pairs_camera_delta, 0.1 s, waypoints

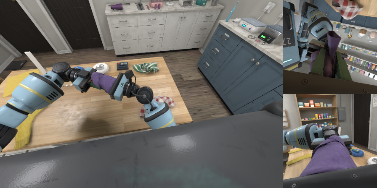R -182 -60 431, -95 -30 6, 29 -85 44, 10. L -161 -39 456, 95 31 -4, 28 -79 54, 21. Base. Head -10 55. Camera 1381, 0 -57 -82

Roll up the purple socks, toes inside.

R: position x=-1 y=+0 z=+0 rotation rx=+0.9 ry=+0.1 rz=-0.2 grip=+1 | L: position x=+1 y=+0 z=+0 rotation rx=-0.1 ry=-0.1 rz=+0.1 grip=+10 | base forward=+0 left=+0 turn_left=+0.0 | head pan=+0.7 tilt=-0.2
